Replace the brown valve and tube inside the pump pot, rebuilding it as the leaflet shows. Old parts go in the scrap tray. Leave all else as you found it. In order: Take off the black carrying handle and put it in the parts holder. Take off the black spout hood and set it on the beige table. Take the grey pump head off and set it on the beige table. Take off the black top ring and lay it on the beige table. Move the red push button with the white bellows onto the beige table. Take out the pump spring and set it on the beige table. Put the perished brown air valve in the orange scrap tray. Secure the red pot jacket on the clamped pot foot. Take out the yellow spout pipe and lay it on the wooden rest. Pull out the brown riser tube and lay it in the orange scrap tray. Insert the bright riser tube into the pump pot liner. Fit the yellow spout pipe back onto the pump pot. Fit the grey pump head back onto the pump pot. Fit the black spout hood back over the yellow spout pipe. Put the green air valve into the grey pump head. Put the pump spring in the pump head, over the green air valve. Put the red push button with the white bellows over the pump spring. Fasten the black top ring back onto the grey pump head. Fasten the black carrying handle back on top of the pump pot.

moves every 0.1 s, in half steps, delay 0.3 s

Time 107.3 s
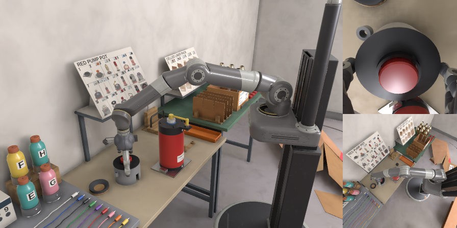C525 R438708552499600504480496598137t500417676i530608670m500577679r470598675e524589551

Ri500509493
Rt500498500i500503497m500502500r500502498
Rt500495501i500493505m500505500r500489508
Rt500492500i500480512m500508500r500478513
Rt500493500i500483510m500508500r500475514
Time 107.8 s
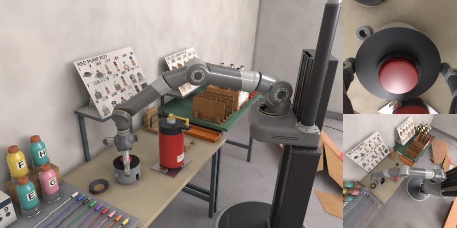C525 R438708552499600504480496598140t500417676i530618663m500580678r470619662e524589551

Rt500495500
hold
Ri500504497
hold
Rt500505500i500496498m500496500r500495500
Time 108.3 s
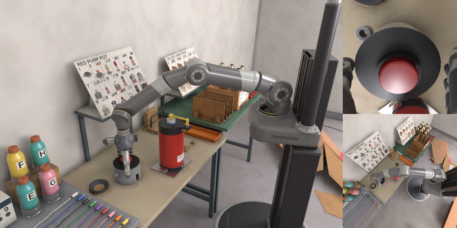C525 R438708552499600504480496598152t500407676i530591680m500591678r470592677e524589551

R501494496502500501500t500510500i500492498m500491500r500491500
R502488494t500503501i500498499m500499501r500499501
R502486494504498501500t500499499i500503498m500500499r500499500
R501488496504498501500t500502499i500498499m500497499r500497499
R501492496t500502499i500497499m500497499r500497499
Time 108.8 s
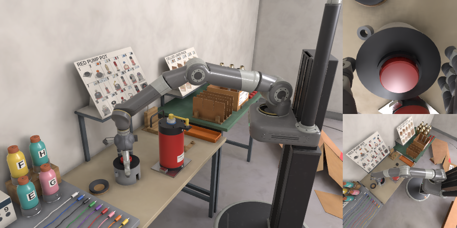C525 R438707551499600505480495598148t500414677i530584679m500585679r470585679e524588551

R502498499502500501500t500503499i500497499m500496499r500497499
Rt500503500i500497500m500497500r500497500
Rt500501500i500499500m500499500r500499500
Rt500505502i500497501m500497501r500497501
Rt500505500i500493500m500492500r500493500
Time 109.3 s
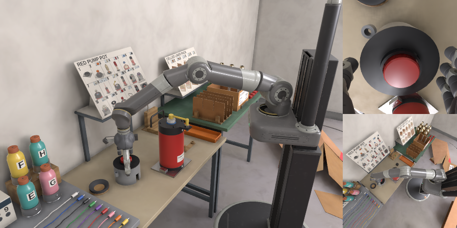C525 R439705550498600507479493597141t500416676i530582678m500580678r470581678e525586549

Rt500510499i500489500m500488500r500489500
Rt500509499i500490500m500502500r500490500
Rt500498500i500502500m500499501r500502500
Rt500503502i500502500m500493501r500501500
Rt500509503i500498501m500491501r500497501
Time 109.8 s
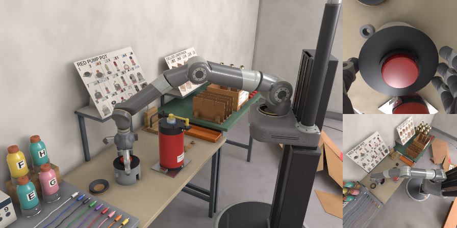C525 R439705550498600507479493597132t500422676i530571679m500577678r470571678e525586549

Rt500513503i500494501m500491501r500494501
Ri500495501
Rt500514501i500494500m500487501r500494500
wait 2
Rm500488502
hold
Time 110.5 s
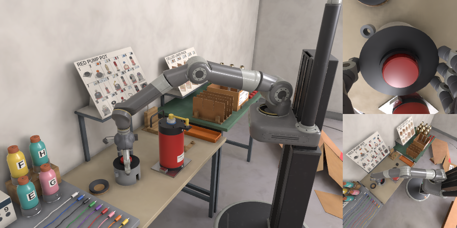C525 R439705550498600507479493597130t500422676i530570679m500575677r470569679e525586549

hold
Rt500507501i500498500m500494501r500498500
Rt500499500i500499500m500499500r500499500
Rt500498500i500501500m500501500r500501500
Rt500498500i500503500m500502500r500503500
Rt500497500i500504500m500504500r500504500
Rt500496500i500506500m500505500r500508500
Rt500498500i500506500m500502501r500507500
hold
Rt500501500
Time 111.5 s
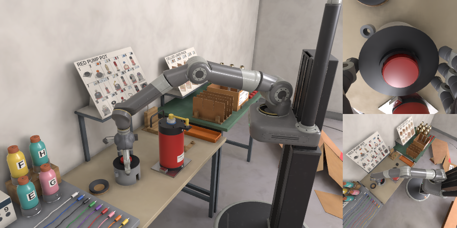C525 R439705550498600507479493597138t500419676i530574679m500579677r470573678e525586549

Rm500499500
Rm500499500r500501500
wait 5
R500498500496500499500
R498496499492500498500
R498494499492498498500
R500496500494498498500
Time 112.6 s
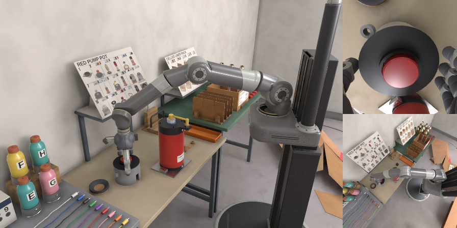C525 R439705550499600506479494598139t500418676i530579679m500580678r470579678e525586549

R499496502496500499500
hold
R500500500
Rt500505500i500497499m500496500r500497499
Rt500512500i500489499m500488500r500489499
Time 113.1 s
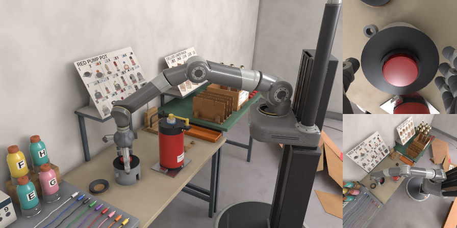C525 R438704550500600501478499598139t500418676i530579679m500580678r470579678e525587552

Rt500506501i500501500m500499500r500501500
Rt500502502i500502501m500499501r500502501
Rt500506502i500501501m500495502r500501501
Rt500511502i500495501m500491502r500494501
Rm500492502r500495501
Rt500512502i500495501m500489502r500495501
Rm500488502r500495501
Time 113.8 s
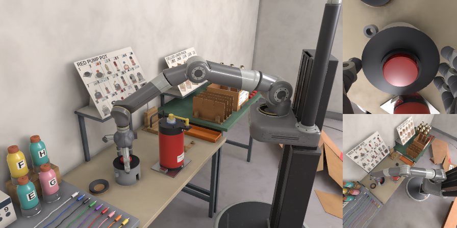C525 R438704550500600501478499598131t500423677i530575679m500578678r470576679e525587552

Rt500511501i500496500
Rt500512501r500496500
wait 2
R500490500
R500476500
R502454501
R505438497
R519430483e525440499
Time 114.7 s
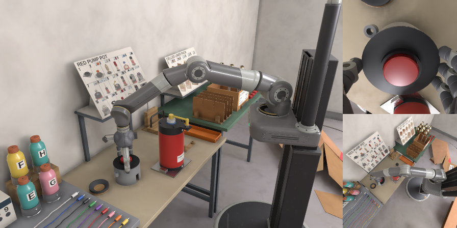C525 R438702550500600501478499598130t500424676i530572679m500578678r470572679e525585552

R541436466
R560470448
R572508437
R575532432
R575536434500502500500
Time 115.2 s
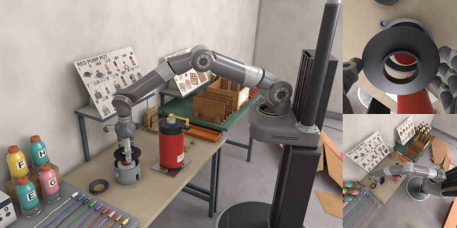C525 R444687545499600501478499598130t500425676i530572679m500578678r470572679e532569549

R572540435
R570548436
R561564444
R550578456
R533586470
